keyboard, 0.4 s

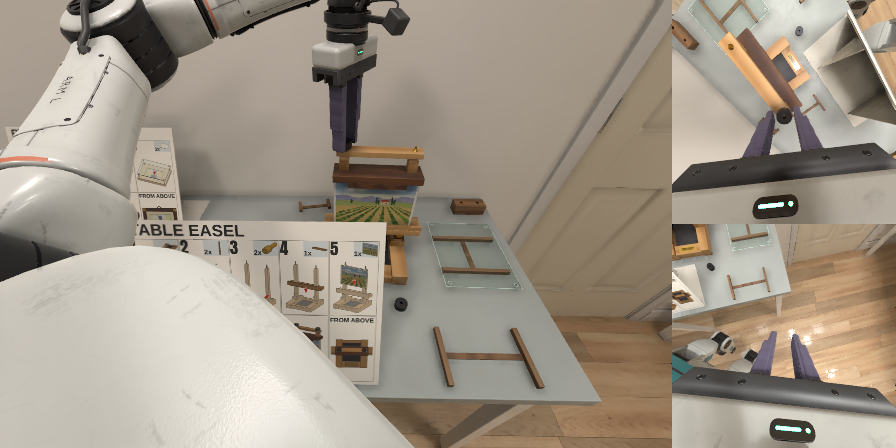R 363 232 -58, 13 94 32, 92 0 -39, 28. L 18 247 504, 1 100 0, -53 0 -85, 36. Base. Head 46 43. Camera 556, 0 68 73, 100 0 0

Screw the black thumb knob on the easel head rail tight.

L> q45
